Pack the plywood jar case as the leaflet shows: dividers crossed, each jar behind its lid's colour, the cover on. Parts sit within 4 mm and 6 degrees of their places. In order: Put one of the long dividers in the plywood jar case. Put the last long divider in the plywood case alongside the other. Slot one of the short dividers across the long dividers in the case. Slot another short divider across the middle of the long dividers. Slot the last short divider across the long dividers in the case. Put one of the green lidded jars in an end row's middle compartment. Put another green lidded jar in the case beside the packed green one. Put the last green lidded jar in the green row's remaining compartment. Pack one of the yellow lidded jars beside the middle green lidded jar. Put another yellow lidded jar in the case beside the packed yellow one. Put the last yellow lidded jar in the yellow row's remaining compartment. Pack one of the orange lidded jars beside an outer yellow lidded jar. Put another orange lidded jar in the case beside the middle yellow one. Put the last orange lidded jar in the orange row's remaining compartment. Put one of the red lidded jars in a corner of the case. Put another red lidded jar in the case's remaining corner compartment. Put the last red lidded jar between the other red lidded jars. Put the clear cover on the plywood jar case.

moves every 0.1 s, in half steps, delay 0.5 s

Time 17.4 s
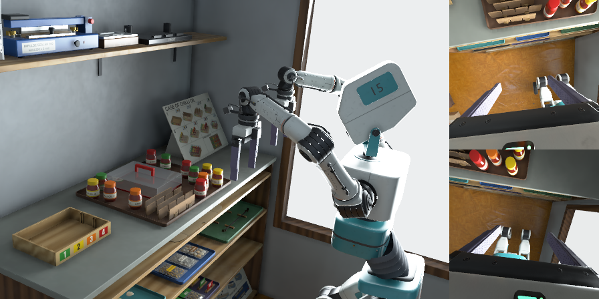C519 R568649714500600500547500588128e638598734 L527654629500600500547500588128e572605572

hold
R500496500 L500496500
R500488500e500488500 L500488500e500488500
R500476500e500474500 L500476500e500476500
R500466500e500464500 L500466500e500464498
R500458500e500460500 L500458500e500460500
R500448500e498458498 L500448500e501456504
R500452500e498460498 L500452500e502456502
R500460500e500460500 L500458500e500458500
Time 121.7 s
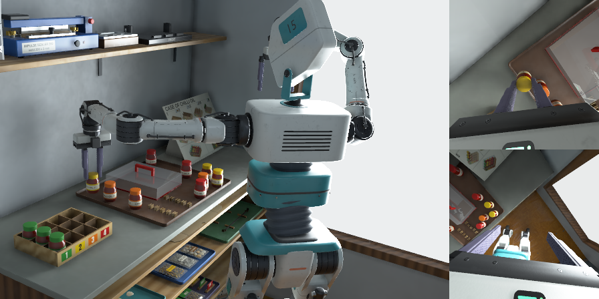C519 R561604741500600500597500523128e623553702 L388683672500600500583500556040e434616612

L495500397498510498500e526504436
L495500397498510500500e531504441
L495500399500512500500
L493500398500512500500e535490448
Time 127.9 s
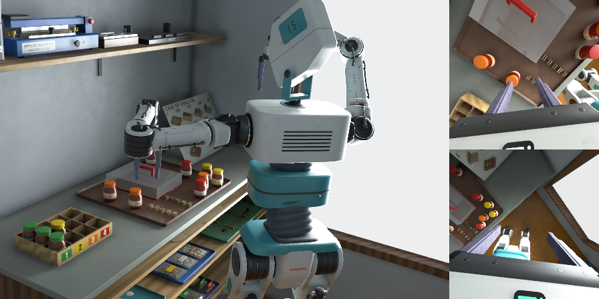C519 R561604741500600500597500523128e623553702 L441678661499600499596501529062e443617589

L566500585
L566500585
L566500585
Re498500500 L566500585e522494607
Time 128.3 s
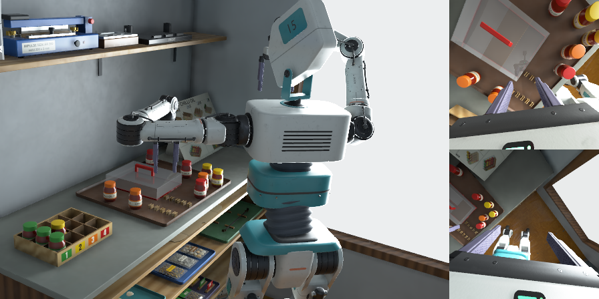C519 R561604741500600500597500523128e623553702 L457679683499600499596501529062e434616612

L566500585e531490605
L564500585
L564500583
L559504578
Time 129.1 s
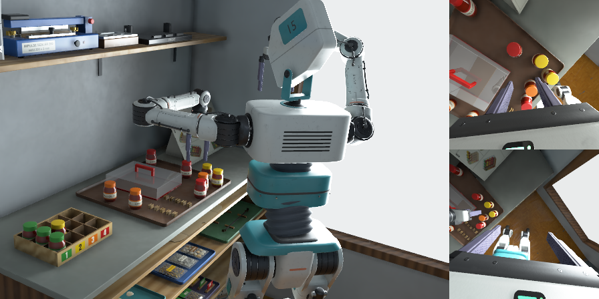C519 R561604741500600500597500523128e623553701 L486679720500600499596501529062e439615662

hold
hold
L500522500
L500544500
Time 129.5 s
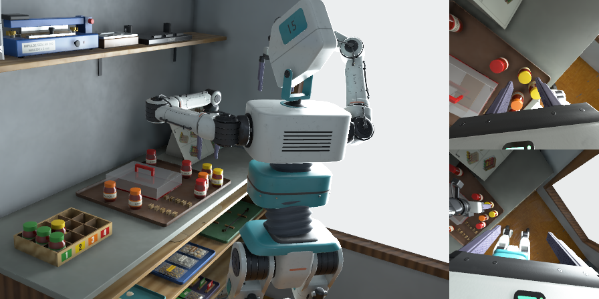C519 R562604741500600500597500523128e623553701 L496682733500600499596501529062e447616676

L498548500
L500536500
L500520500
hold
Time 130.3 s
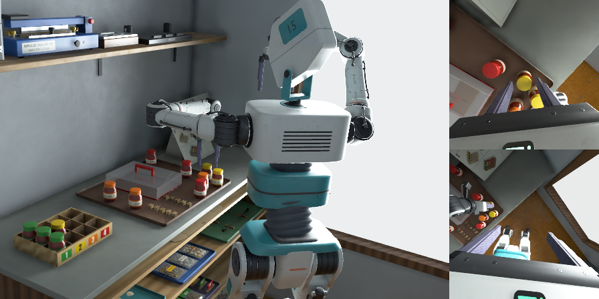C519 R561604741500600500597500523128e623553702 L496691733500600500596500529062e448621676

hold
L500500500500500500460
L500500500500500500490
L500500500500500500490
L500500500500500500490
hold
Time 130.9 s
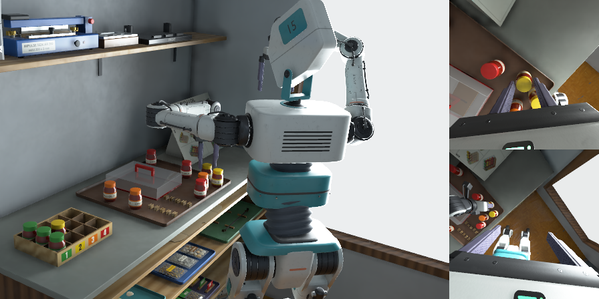C519 R561604741500600500597500523128e623553702 L496692733500600500596500529041e448621676

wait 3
L500478500
L500452500e498474500
L500424500e498464502
L497406493e497460495
L485408474e486462479
L469424453e471470455
L453454431
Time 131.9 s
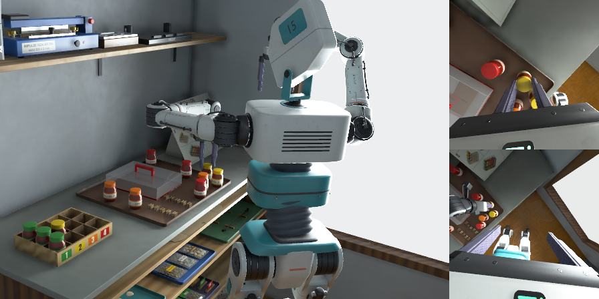C519 R561604741500600500597500523128e623553702 L496691733500600500596500529040e447621676

L446482417
L443498412
L441500412
L441500410
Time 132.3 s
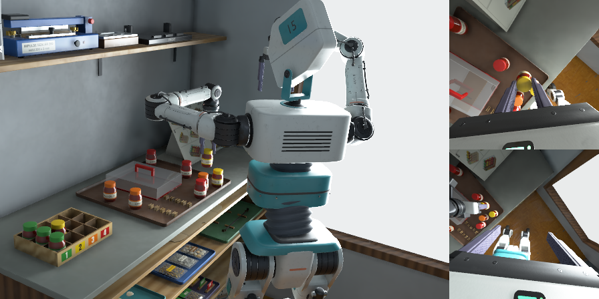C519 R562604741500600500597500523128e623553702 L494673731500600500596500529040e446613674

L443500410
L443500410
L441500410
L441500410
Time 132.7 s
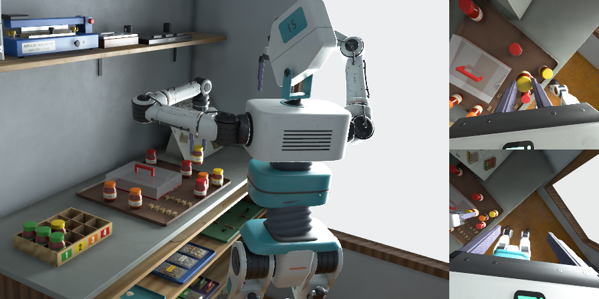C519 R561604741500600500597500523128e624552702 L483667714500600501596500529040e437611656

L443500412e518514383
L443498412e526518387
L441498412e539520392
L441498410e547520395
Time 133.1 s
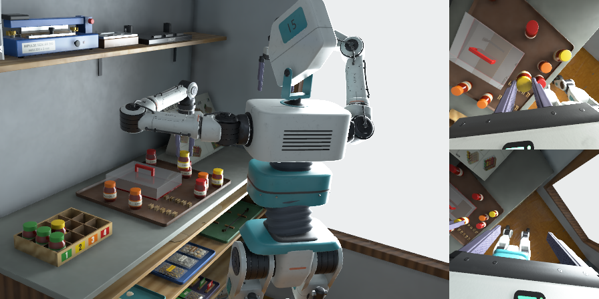C519 R561604741500600500597500523128e624552702 L472667697500600501596500529040e432613631

L443500410e554502401
Re502496500 L443500412e563478405
L441500412e567466414
L443498412e569462427
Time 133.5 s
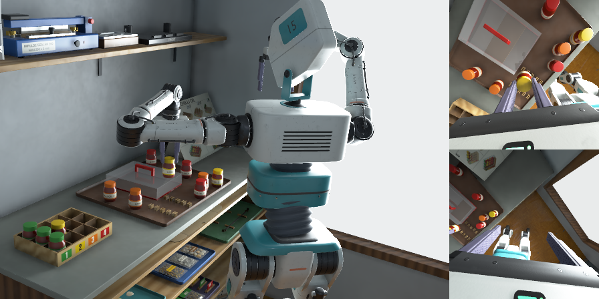C519 R561604741500600500597500523128e623553702 L458667675500600500596500529040e436616605

L441498412e569464435
L441498410
L441498412
L443500412
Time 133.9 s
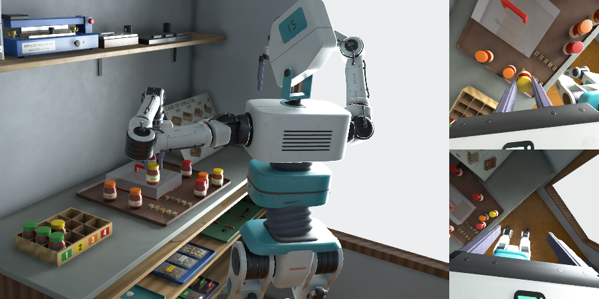C519 R561604741500600500597500523128e623552702 L445667655500600500596499529040e448617582

L443500410
L443498410e528510481
L443498412
L441500412
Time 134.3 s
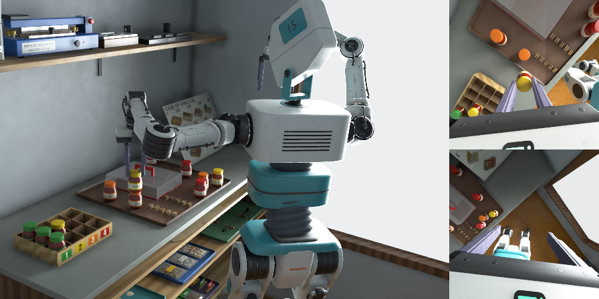C519 R561604741500600500597500523128e623553702 L433666636500600500596500529040e463610568

L441500412
L443500412
L443500412
L442500414
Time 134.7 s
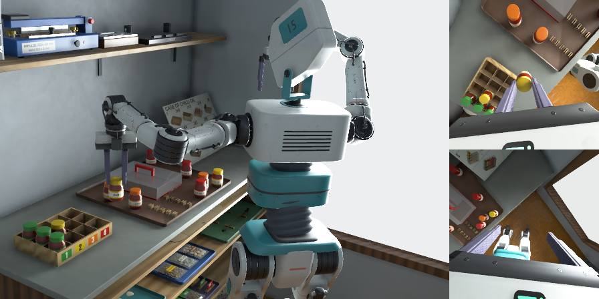C519 R561604741500600500597500523128e623552702 L420666616500600500596499529040e471611562

L445502421
L461514445
L478524469
L490518490
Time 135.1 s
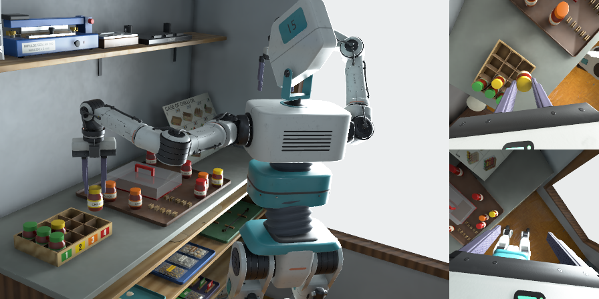C519 R561604741500600500597500523128e623552702 L407666597501600501596499529040e472611562

L496506499
hold
L500500502
hold
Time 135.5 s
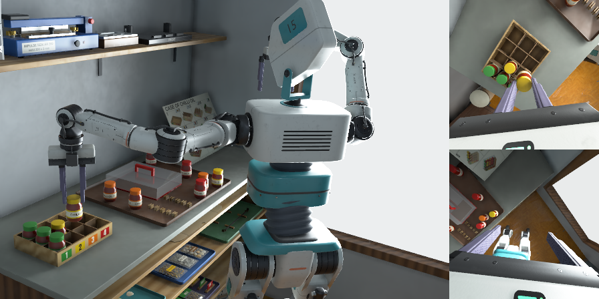C519 R561604741500600500597500523128e624552702 L397668580501600501596499529040e469610564

hold
L500520502
L500544502
L498556502
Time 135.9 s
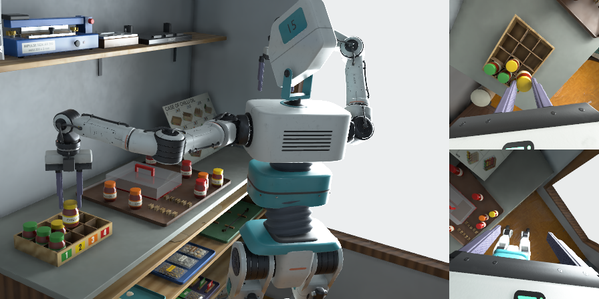C519 R561604741500600500597500523128e623552702 L395670579500600500596500529040e469611564

L500558500
L500556500
L500552500
L500542500
L500530500
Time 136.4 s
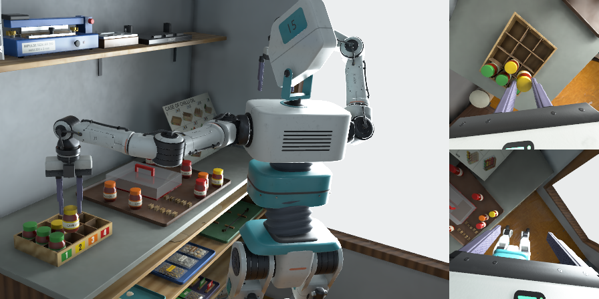C519 R561604741500600500597500523128e623552702 L395677579500600500596500529040e469613564

L500516500
hold
hold
hold
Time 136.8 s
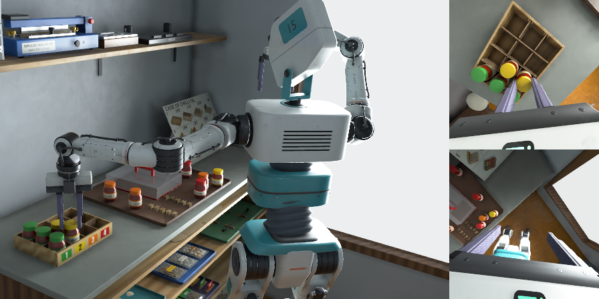C519 R561604741500600500597500523128e623552702 L395689579500600500596500529040e469618564

L500502502500500500522
hold
hold
hold
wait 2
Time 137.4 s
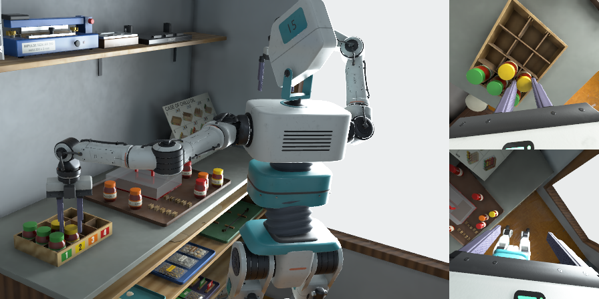C519 R561604741500600500597500523128e623552702 L395692579500600500596500529040e469620564

L500488498
L500466498
L506446509e507484495
L519434526e510484492
L532446550e514486493
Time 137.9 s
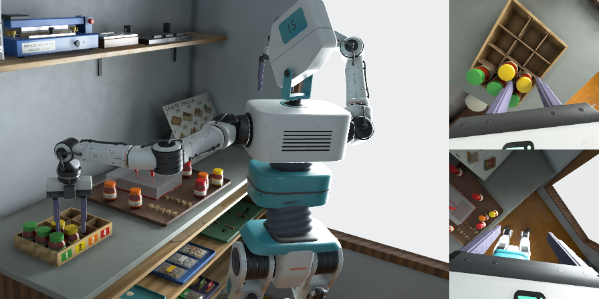C519 R561604741500600500597500523128e623552702 L395692579500600500596500529062e468620564

L546474571e519490490
L554496585
L555500589
L556502592
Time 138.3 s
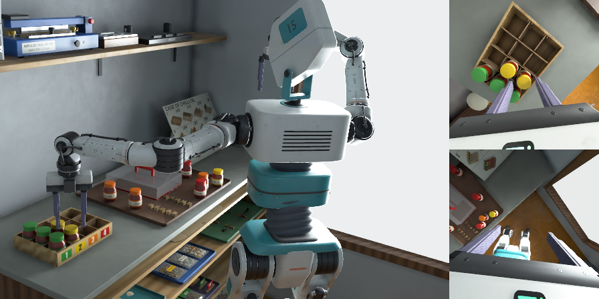C519 R561604741500600500597500523128e623553702 L396686580500600500596500529062e469618563

L558502592
L556502592e484506509
L557500590e479508512
L557500590
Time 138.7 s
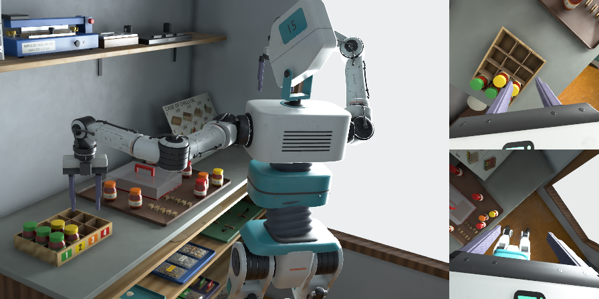C519 R561604741500600500597500523128e623553702 L405678594499600499596501529062e472615561

L559500590
L559500590
L559502588e454504533
L561502587e448506542
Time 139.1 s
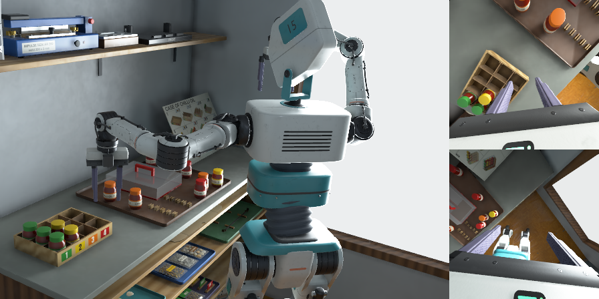C519 R561604741500600500597500523128e623553702 L417678614499600499596501529062e471615562

L564500585e445504548
L564500585
L564500583
L567500581
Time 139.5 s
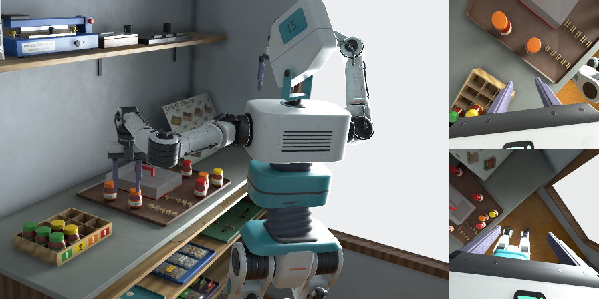C519 R561604741500600500597500523128e623553702 L430678633499600499596501529062e464615567

L569500580
L569500580
L569500580
L571502578
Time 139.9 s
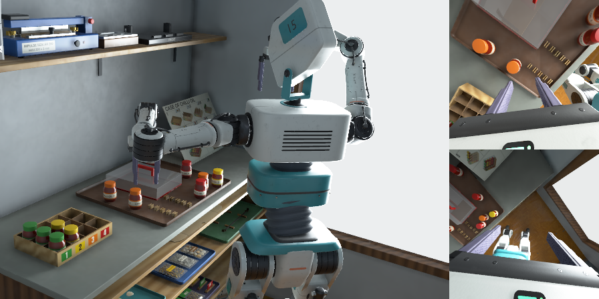C519 R561604741500600500597500523128e623552702 L444678652499600499596501529062e452615578

L574500577
L574500577
L574500575
L574500575e505504624
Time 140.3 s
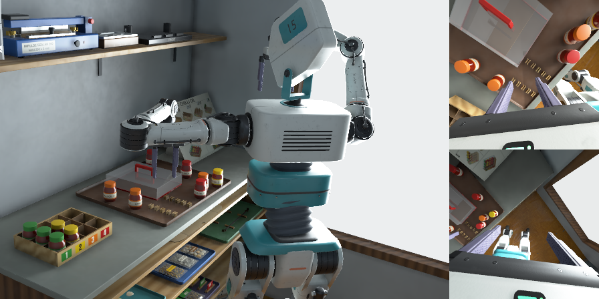C519 R561604741500600500597500523128e623552702 L458678670499600499596501529062e439615598

L574500575e514498619
L574500575
L574500575
L573500573
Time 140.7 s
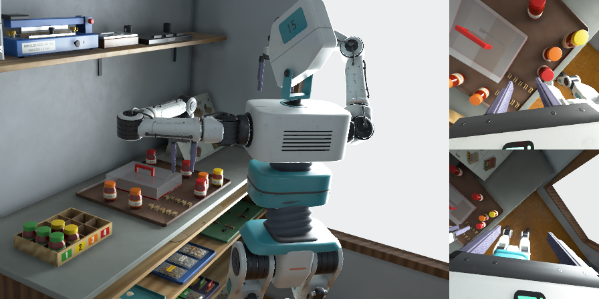C519 R561604741500600500597500523128e623552702 L474679687499600499596501529062e432616626

L571502570
L559510557
L537522538
L516524520
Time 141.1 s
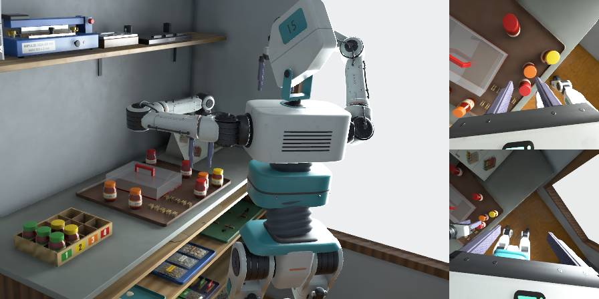C519 R561604741500600500597500523128e623553701 L491679703499600499596501529062e436617653

L505512505
hold
L500500500
hold
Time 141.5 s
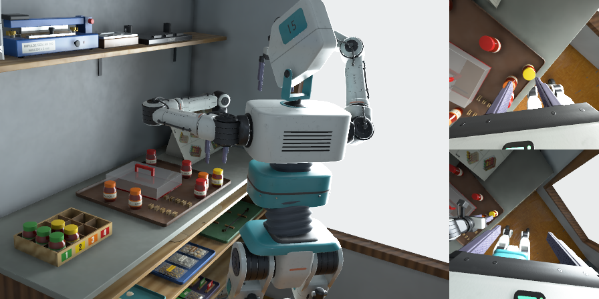C519 R561604741500600500597500523128e623553701 L506680718499600499596501529062e446618674

L500512502
L500534502
L500546502
L500544502e498512498
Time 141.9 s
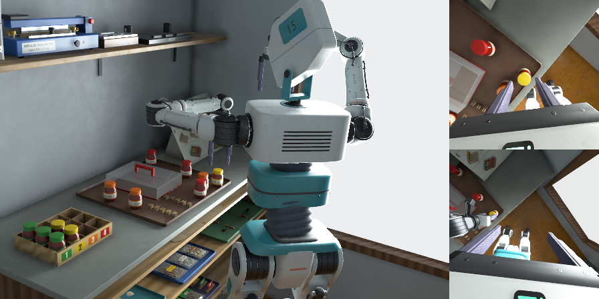C519 R561604741500600500597500523128e623553701 L508683720500600499596501529062e448619676

L500530500
hold
hold
L500500500500500500460
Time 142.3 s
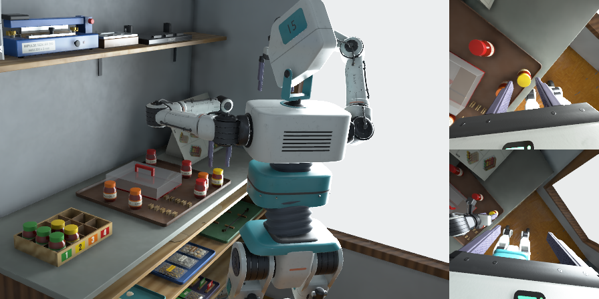C519 R561604741500600500597500523128e623553702 L508686720500600500596500529062e448621676

L500500500500500500460
L500500500500500500460
hold
L500500500500500500460
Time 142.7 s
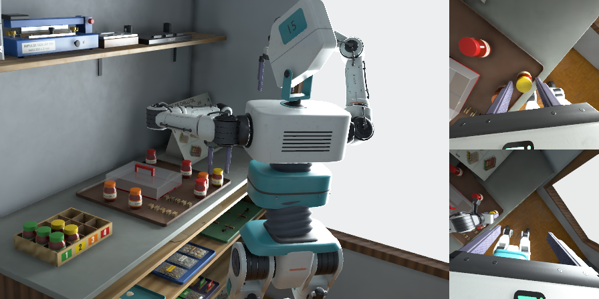C519 R561604741500600500597500523128e623553702 L508693721500600500596500529062e448623676

L500500500500500500460
hold
hold
hold
hold
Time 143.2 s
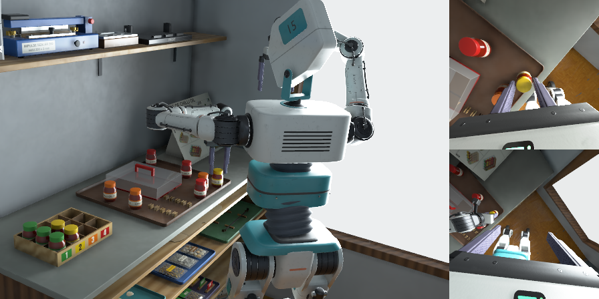C519 R561604741500600500597500523128e623553701 L508693721500600500596500529040e448623676

hold
L500476500
L500450500
L500422500
L495406495
L476408479
L456426458
L439456442
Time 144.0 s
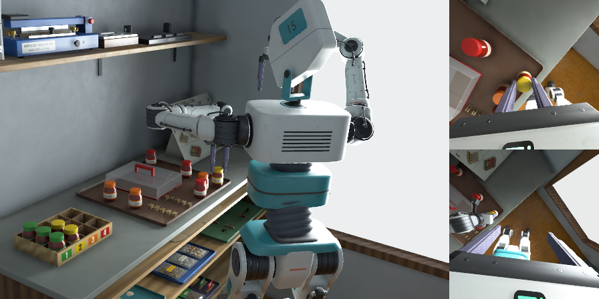C519 R561604741500600500597500523128e623553701 L508691721500600500596500529040e448622676

L427484431e454492409
L422498426
L420500426
L422500424
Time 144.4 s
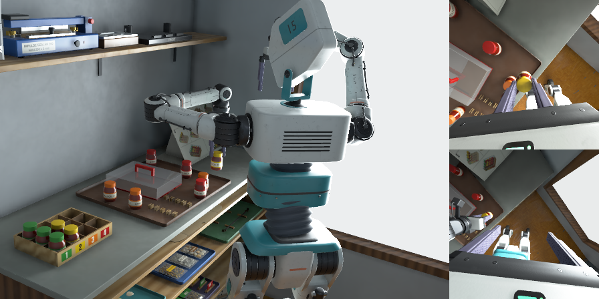C519 R562604741500600500597500523128e623553702 L504670718500600500596500529040e446615674

L422500424
L422500426
L422500426
L422498426
